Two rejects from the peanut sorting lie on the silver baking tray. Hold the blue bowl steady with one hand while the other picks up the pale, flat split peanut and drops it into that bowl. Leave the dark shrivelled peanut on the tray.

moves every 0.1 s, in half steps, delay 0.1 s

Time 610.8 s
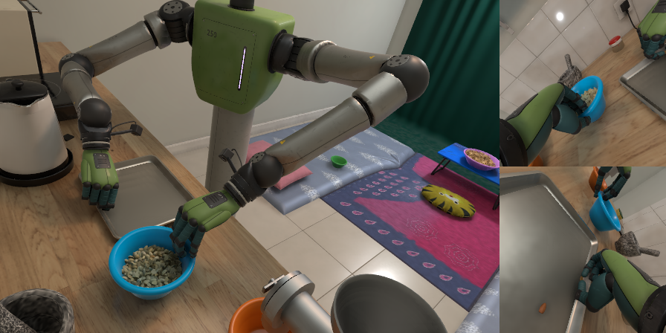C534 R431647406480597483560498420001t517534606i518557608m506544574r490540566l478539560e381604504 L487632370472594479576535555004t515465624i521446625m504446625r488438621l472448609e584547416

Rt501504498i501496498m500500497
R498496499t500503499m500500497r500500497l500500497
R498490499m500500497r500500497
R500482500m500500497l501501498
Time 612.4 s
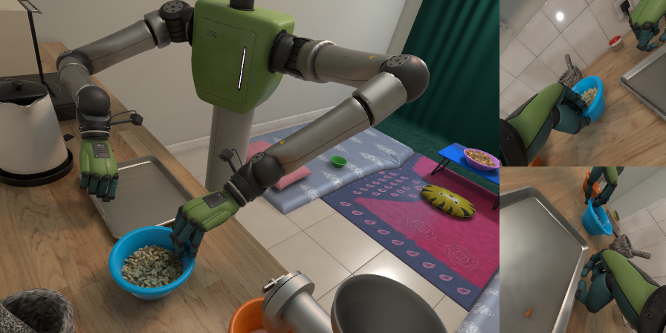C534 R433638403482597484559498420001t517535606i519557608m506545564r490541558l479541553e381600501 L487632370472594478576535555004t515465624i521446625m504446625r488438621l472448609e584547416

R559450429502504488500
R559452429502504488500 Lt501489496l502500500
R561458426502502488500
R563468425500502490500
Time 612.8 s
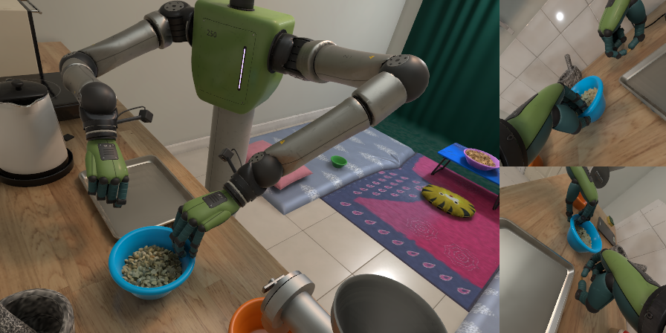C534 R445628388490598486557494418001t517535606i519557608m506545564r490541558l479541553e390596487 L487632370473594478576535555004t516465624i521446625m504446625r488438621l472448609e584547416

R564482423500504490500
R564492423500504490500
R566502420500504490500
R567510423502504488500e589466446
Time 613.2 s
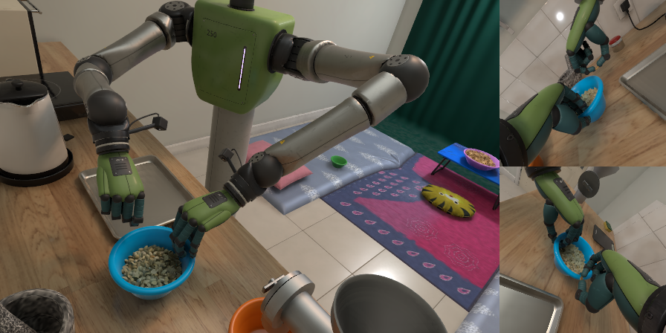C534 R460625372497599487555491417001t517535606i519557608m506545564r490541558l479541553e407593473 L487632370473594478576535555004t516464624i521446625m504446625r488438621l472448609e584547416

R554522436500504490500e574462459
R536530452497504490500e558474472
R521532471499502492500e540488486
R508524483499502494500e521496493
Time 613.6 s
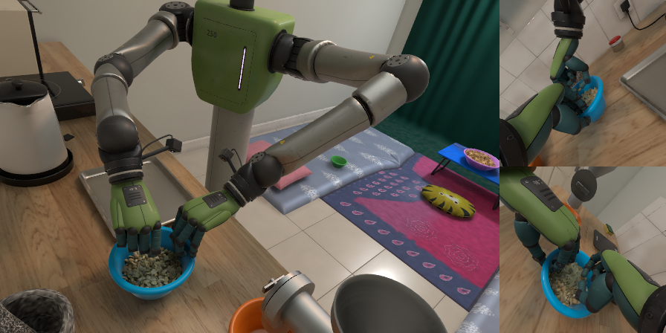C534 R471629359505599488552488416001t517535606i519557608m506545565r490541558l479541553e424586464 L487632370473594478576535555004t516464624i521446625m504446625r488438621l472448609e584547416

R503514492498502496500
hold
hold
hold
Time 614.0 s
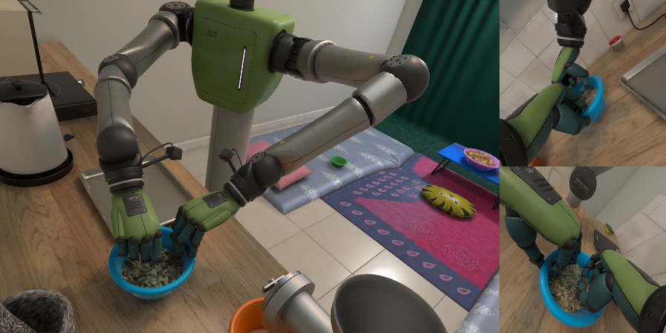C534 R471632358507599488551486415001t517535606i519557608m506545565r490541558l479541553e427586463 L487632370472594478576535555004t516464624i521446625m504446625r488438621l472448609e584547416

Rt500501500i500498499
Rt500501500i500499500
Rt500499500i500501500
Rt500498500i500502500
Rt500497500i500503499
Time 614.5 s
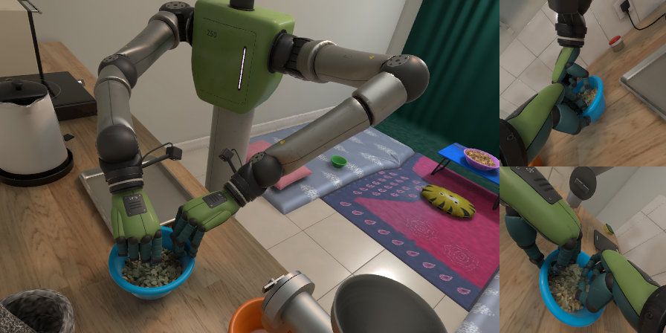C534 R471632358507599488551486415002t517535606i519557608m506545565r490541558l479541553e427586463 L487632370472594478576535555004t516464624i521446625m504446625r488438621l472448609e584547416

Rt500497500i500504500
Rt500496500i499506500m500499505r500500503l500498502
Rm500499507r500500504l501498503
Rm500499507r500499503l501498503
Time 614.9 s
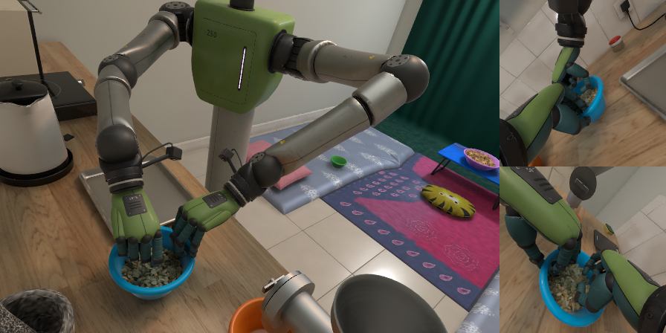C534 R471632358507599488551486415007t517531606i519562608m506545565r490541559l479541553e427586463 L487632370472594478576535555004t516464624i521446625m504446625r488438621l472448609e584547416

Rm500500505r500500502l500500504
Rr500500502
Rm500500502r500500502l500500503
Rr500500502
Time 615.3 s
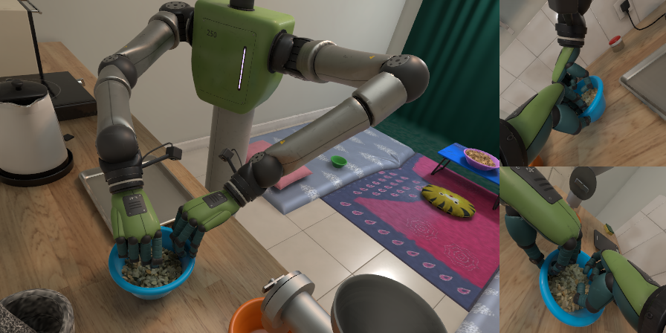C534 R471632358507599488551486415010t517529606i518565608m506544573r490541563l478539558e427586463 L487632370472594478576535555004t516464624i521446625m504446625r488438621l472448609e584547416

Rr500500502
R500496500r500500502
R499486502
R495470503e483474499 Lt500494498i500505498m500501499l501500500
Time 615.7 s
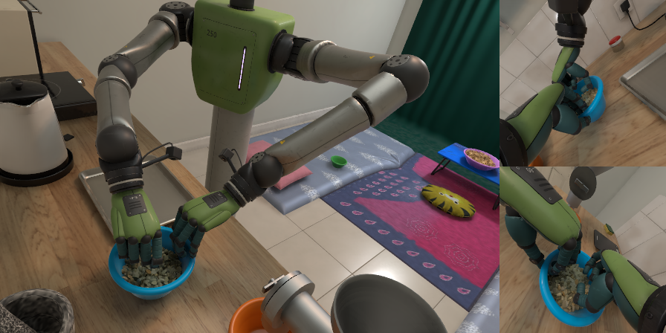C534 R471632358507599488551486415010t517529606i518565608m506543574r490541565l478539559e426586463 L487632370472594478576535555004t516464624i521446625m504446625r488438621l472448609e584547416

R490450510e469462501 Lt500499500i500501500m500501500l501500500
R483436518e457462506 Lt500501500i500499500m500499500r500499500l500499500
R478436528 Lt500501500i500498500m500498500r500498500l499498500
R473444534 L500496500t500501500i500498500m500497500r500497500l499497500
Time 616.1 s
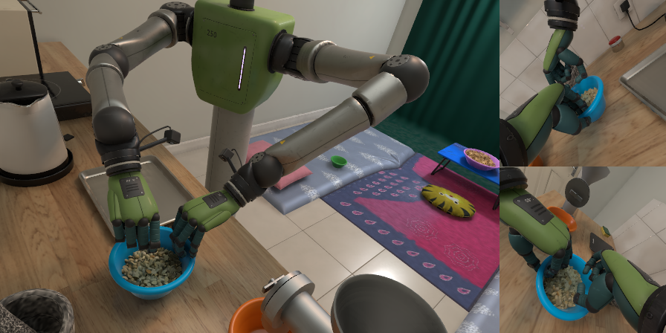C534 R469622360507599487551486415010t517529606i518565608m506543574r490540566l478539559e420579464 L487632370472594479576535555006t516466624i521445626m504445625r488438621l472448609e584547416

R468452544 L505484504t500502500i500497500m500497500r500497500l500497500
R464458548 L512460507t500507500i500491500m500491500r500492500l501489500
R460466553 L522428515t500514499i500486499m500486500r500488501l501483500
R462474551e440486537 L525412520i500488500l500484500
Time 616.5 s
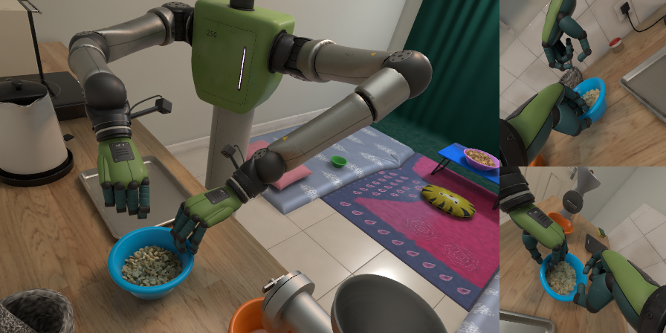C534 R463611369507599487551485415010t517529606i518565608m506543574r490540566l478539559e406575469 L488628371472594479576535555014t516470625i521440626m504441625r488433621l471443609e585544418

R468480544 L523422519t499506500m500492501r500496500l500490500
R477484533 L518440512t499500500r500501500l501495500
R484490520 L512462507i500499500r500503500
R491494511 L508478506t500498500
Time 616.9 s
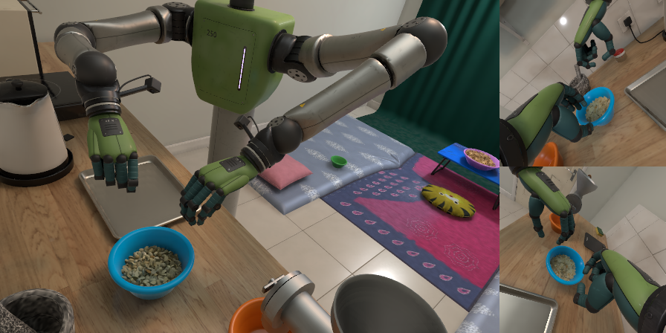C534 R456606379507599487551485415010t517529606i518565608m506543574r490540566l478539559e395573476 L493612374472594479576535555037t515480624i521429625m504428626r488425622l472427609e590529426

R496498505 L503490502
Lr500501500
hold
hold
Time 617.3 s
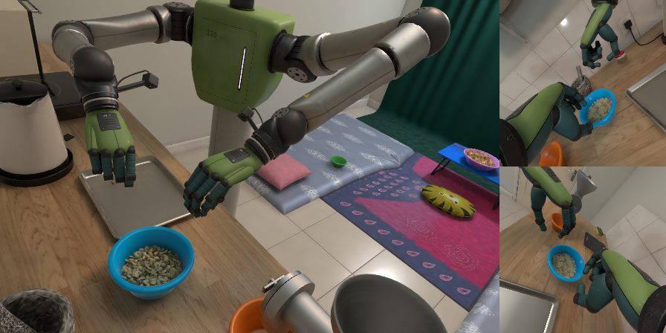C534 R455606380507599488551486415010t517529606i518565608m506543574r490540566l478539559e394573477 L494609375472594479576535555035t515478624i521428625m504428626r488427622l473426609e590526428

hold
hold
hold
hold
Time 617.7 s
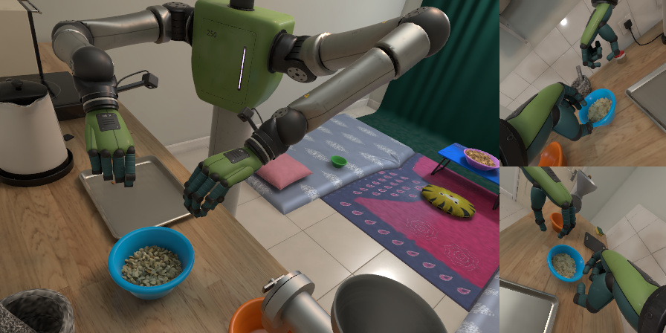C534 R455606380507599488551486415010t517529606i518565608m506543574r490540566l478539559e394573477 L494609375472594479576535555035t515478624i521428625m504428626r488428622l473426609e590526428

hold
hold
hold
hold
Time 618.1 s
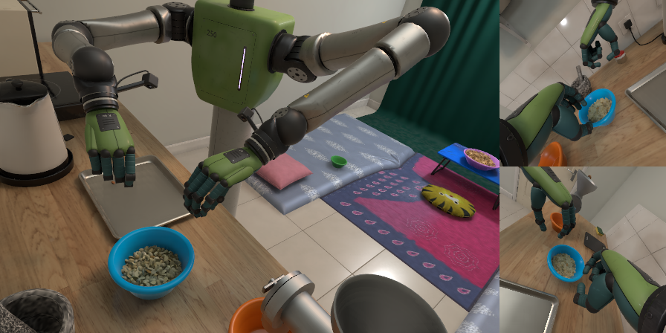C534 R455606380507599488551486415010t517529606i518565608m506543574r490540566l478539559e394573477 L494609375472594479576535555035t515478624i521428625m504428626r488428622l473426609e590526428

hold
hold
hold
hold
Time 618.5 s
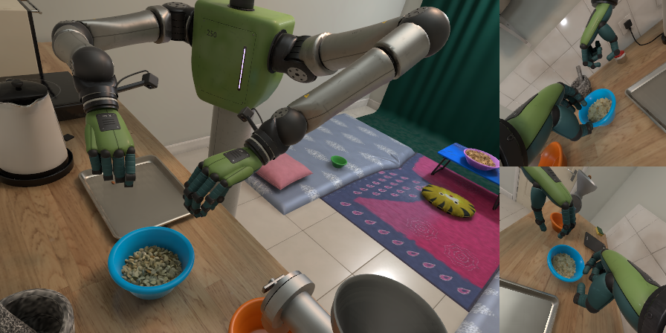C534 R455606380507599488551486415010t517529606i518565608m506543574r490540566l478539559e394573477 L494609375472594479576535555035t515478624i521428625m504428626r488428622l473426609e590526428

hold
hold
hold
hold
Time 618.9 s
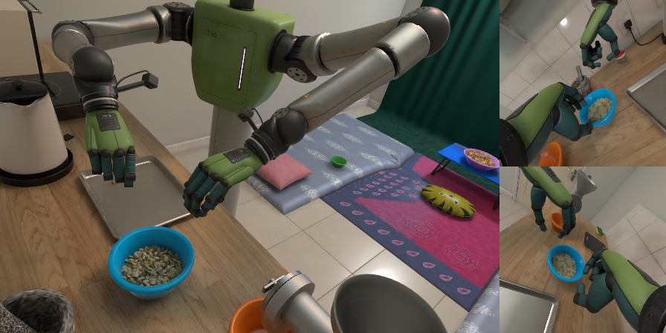C534 R455606380507599488551486415010t517529606i518565608m506543574r490540566l478539559e394573477 L494609375472594479576535555035t515478624i521428625m504428626r488428622l473426609e590526428

hold
